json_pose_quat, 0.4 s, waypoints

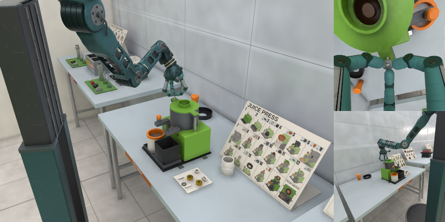R 404 360 265, 0 0 -100, -89 45 0, 16, tips 0 -20 136, 12 7 136, -13 7 136. Base. Camera 221 -926 860, 10 88 -46, 99 -13 -2
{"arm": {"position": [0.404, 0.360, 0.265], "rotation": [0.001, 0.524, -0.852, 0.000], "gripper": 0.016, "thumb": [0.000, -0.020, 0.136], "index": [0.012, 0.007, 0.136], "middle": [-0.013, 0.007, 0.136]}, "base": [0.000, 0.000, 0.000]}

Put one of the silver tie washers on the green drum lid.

{"arm": {"position": [0.404, 0.360, 0.258], "gripper": 0.001, "thumb": [0.000, -0.017, 0.135], "index": [0.009, 0.005, 0.134], "middle": [-0.009, 0.005, 0.134]}}
